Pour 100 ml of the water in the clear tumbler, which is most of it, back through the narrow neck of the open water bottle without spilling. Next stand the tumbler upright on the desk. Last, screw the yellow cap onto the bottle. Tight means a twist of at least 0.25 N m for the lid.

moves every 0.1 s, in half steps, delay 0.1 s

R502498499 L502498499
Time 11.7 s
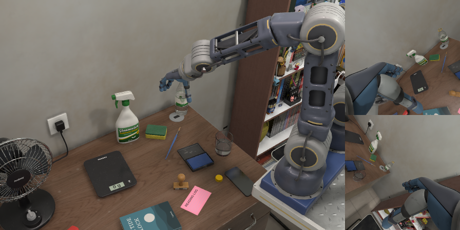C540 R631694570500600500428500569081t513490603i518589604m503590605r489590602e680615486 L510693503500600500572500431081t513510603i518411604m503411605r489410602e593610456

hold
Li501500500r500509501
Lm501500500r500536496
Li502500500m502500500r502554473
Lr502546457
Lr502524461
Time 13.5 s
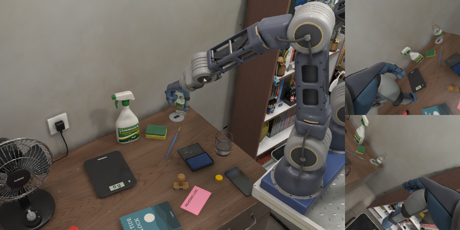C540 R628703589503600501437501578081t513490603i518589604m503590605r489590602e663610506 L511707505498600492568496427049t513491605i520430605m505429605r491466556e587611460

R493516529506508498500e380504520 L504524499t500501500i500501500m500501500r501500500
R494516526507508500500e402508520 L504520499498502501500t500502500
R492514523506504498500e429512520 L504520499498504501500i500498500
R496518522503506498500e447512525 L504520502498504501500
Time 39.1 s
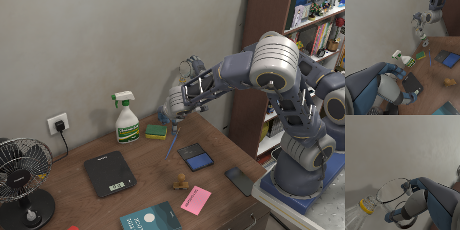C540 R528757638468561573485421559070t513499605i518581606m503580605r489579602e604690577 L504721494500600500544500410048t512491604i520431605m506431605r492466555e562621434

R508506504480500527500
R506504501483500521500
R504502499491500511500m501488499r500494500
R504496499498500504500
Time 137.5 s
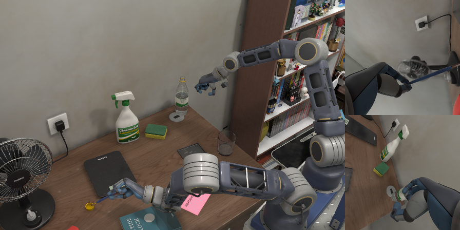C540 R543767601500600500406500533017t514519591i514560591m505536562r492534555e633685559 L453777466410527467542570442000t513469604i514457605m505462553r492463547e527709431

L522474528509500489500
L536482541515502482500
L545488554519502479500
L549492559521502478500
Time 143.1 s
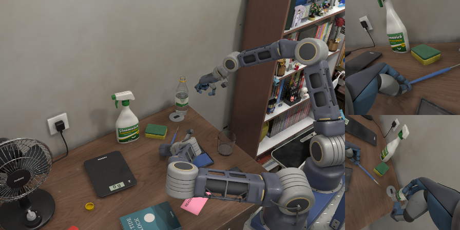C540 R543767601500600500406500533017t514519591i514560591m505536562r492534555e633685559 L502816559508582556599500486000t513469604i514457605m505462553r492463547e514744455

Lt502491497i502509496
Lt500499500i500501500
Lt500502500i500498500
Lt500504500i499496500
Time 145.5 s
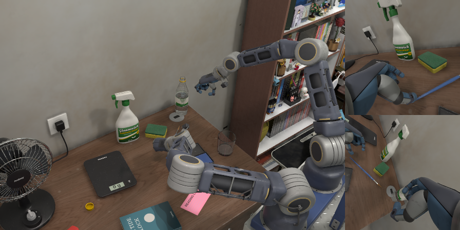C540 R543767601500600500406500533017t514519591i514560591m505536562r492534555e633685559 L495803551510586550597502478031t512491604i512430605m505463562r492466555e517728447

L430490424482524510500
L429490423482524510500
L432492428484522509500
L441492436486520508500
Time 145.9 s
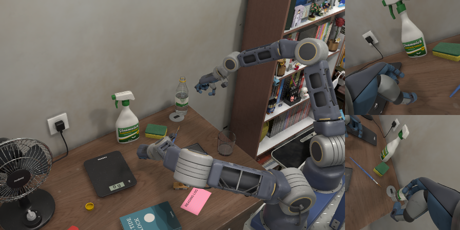C540 R543767601500600500406500533017t514519591i514560591m505536562r492534555e633685559 L478801533510593535591505459031t512491604i512430605m505463562r492466555e524711444

L445492443487518509500
L443490442487518509500
L442490438486520508500
L440486435484520509500
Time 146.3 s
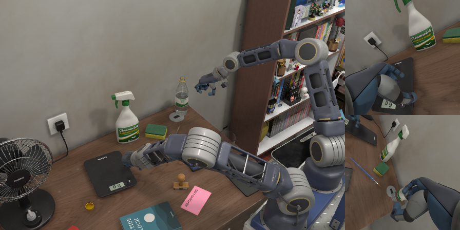C540 R543767601500600500406500533017t514519591i514560591m505536562r492534555e633685559 L465799520509597524584506445031t512491604i512430605m505463562r492466555e530701458

L436490425484522509500
L432492423482522510500
L432494423482522510500
R502498499 L431496426484522509500
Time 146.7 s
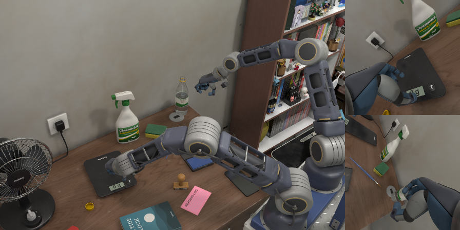C540 R543767601500600500406500533017t514519591i514560591m505536562r492534555e633685559 L450797504505599511573504432031t512491604i512430605m505463562r492466555e527706461

L428500426486520508500
L430506432487514506500
L434516441493508505500
L446518455498504504500
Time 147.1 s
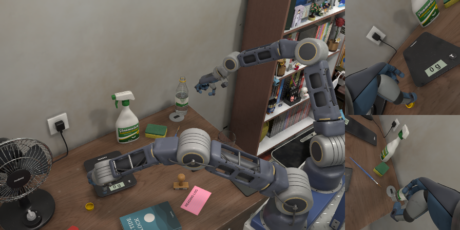C540 R543767601500600500406500533017t514519591i514560591m505536562r492534555e633685559 L436798490501600501564500423031t512491604i512430605m505463562r492466555e522715459

L462514470
L480506485
hold
L500498497500500500500
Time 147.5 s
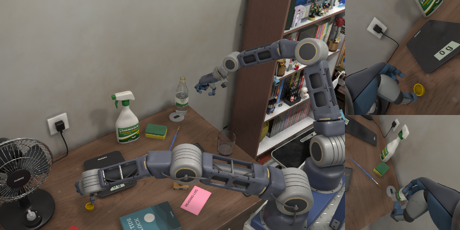C540 R543767601500600500406500533017t514519591i514560591m505536562r492534555e633685559 L427802483500600500562500422031t512491604i512430605m505463562r492466555e517728456

hold
hold
L501496502
hold
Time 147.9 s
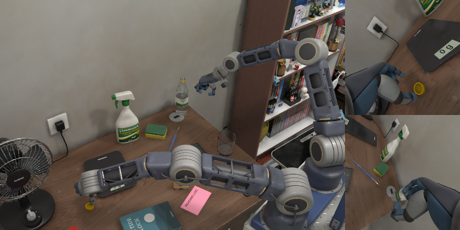C540 R543767601500600500406500533017t514519591i514560591m505536562r492534555e633685559 L427802483500600500562500422031t512491604i512430605m505463562r492466555e517728456

hold
hold
hold
hold
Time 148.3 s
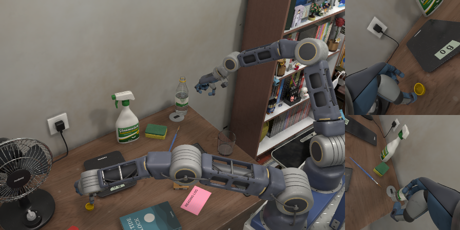C540 R543767601500600500406500533017t514519591i514560591m505536562r492534555e633685559 L427801483500600500562500422031t512491604i512430605m505463562r492466555e517728456

hold
hold
hold
hold
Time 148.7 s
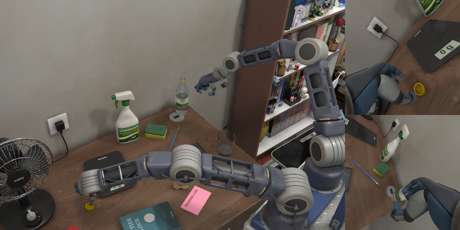C540 R543767601500600500406500533017t514519591i514560591m505536562r492534555e633685559 L427801483500600500562500422031t512491604i512430605m505463562r492466555e517728456

hold
hold
hold
hold
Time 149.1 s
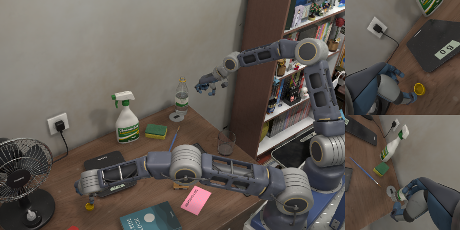C540 R543767601500600500406500533017t514519591i514560591m505536562r492534555e633685559 L427801483500600500562500422031t512491604i512430605m505463562r492466555e517728456

hold
hold
hold
hold
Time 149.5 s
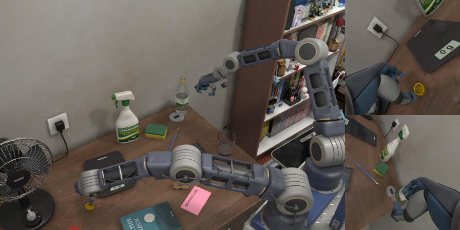C540 R543767601500600500406500533017t514519591i514560591m505536562r492534555e633685559 L427801483500600500562500422031t512491604i512430605m505463562r492466555e517728456

hold
L502508499
L503522498
L503538498
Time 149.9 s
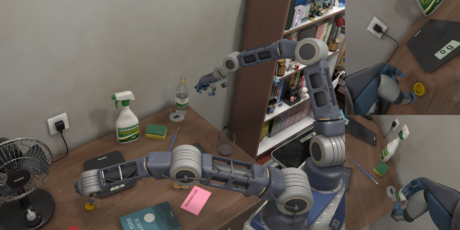C540 R543767601500600500406500533017t514519591i514560591m505536562r492534555e633685559 L427803483500600500562500422031t512491604i512430605m505463562r492466555e517729456

L503546498
L502544496
L503534498
L502520499
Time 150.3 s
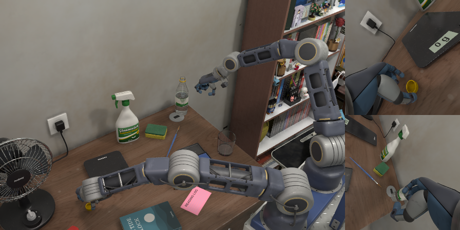C540 R543767601500600500406500533017t514519591i514560591m505536562r492534555e633685559 L427813483500600500562500422031t512491604i512430605m505463562r492466555e516735455

L502512499
hold
L502500499
hold
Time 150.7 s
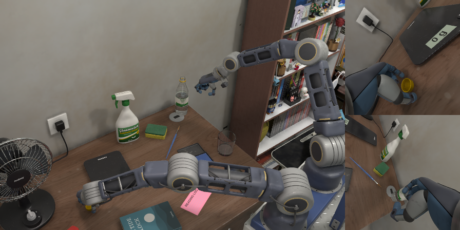C540 R543767601500600500406500533017t514519591i514560591m505536562r492534555e633685559 L427815483500600500562500422031t512491604i512430605m505463562r492466555e515736455

hold
hold
hold
hold
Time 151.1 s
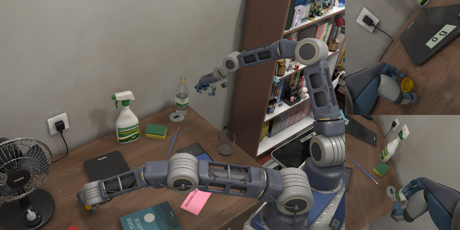C540 R543767601500600500406500533017t514519591i514560591m505536562r492534555e633685559 L427815483500600500562500422031t512491604i512430605m505463562r492466555e515736455

hold
hold
hold
hold
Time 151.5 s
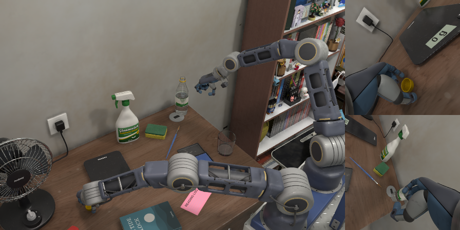C540 R543767601500600500406500533017t514519591i514560591m505536562r492534555e633685559 L427815483500600500562500422031t512491604i512430605m505463562r492466555e515736455

hold
Lt500495500i500505500
hold
Li500505500
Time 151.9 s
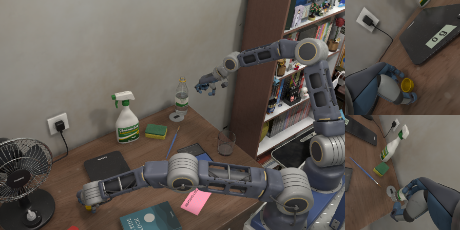C540 R543767601500600500406500533017t514519591i514560591m505536562r492534555e633685559 L427815483500600500562500422029t512489604i512432605m505463562r492466555e515736455

Lt500496500i500505500
Lt500496500i500505500
Lt500496500i500505500
Lt500496500i500506500
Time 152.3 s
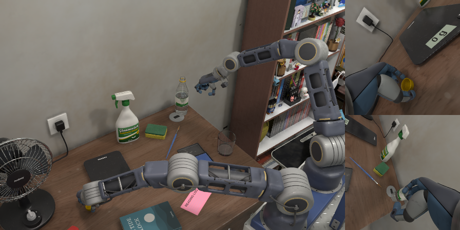C540 R543767601500600500406500533017t514519591i514560591m505536562r492534555e633685559 L427815483500600500562500422021t513484604i512438605m505463562r492466555e515736455

Lt500496500i500506500
Lt500496500i500506500
Lt500496499i501505499
Lt501490498i502510497m500500497r500500498
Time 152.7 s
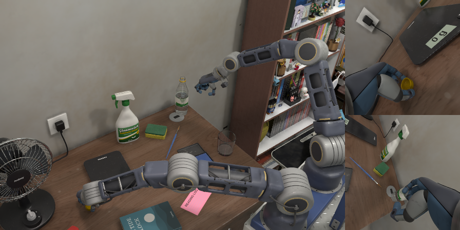C540 R543767601500600500406500533017t514519591i514560591m505536562r492534555e633685559 L427815483500600500562500422017t513482605i512442606m505463562r492466555e515736455

Lt501485496i502514495
L502496499i502513496r500500497
L502490499t501484496i502514496m500500497
L502482499t501485497r500500498
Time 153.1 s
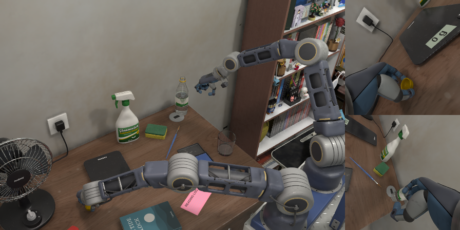C540 R543767601500600500406500533017t514519591i514560591m505536562r492534555e633685559 L427815483500600500562500422015t513481604i513443605m505463560r492466553e515736455

L502472499t501490498i501510498m500500497r500500498
L502466499t500494499i500506499m500500497r500500498
L501470502t501494499r500500498
L501478502r500499498
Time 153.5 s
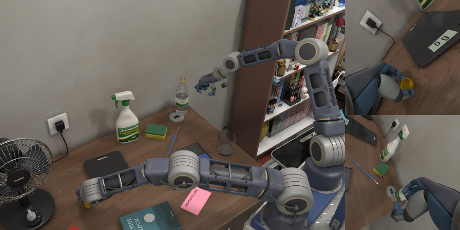C540 R543767601500600500406500533017t514519591i514560591m505536562r492534555e633685559 L427809482500600500562500422016t513481604i513442605m505463556r492466550e516732456

L502488499
hold
hold
hold
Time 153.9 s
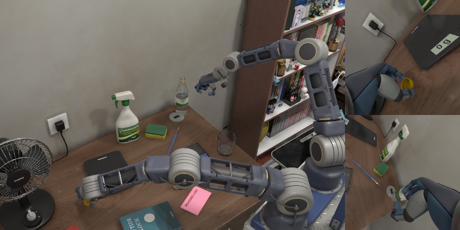C540 R543767601500600500406500533017t514519591i514560591m505536562r492534555e633685559 L427808483500600500562500422016t513482604i512442605m505463555r492465549e516731456

hold
hold
hold
hold
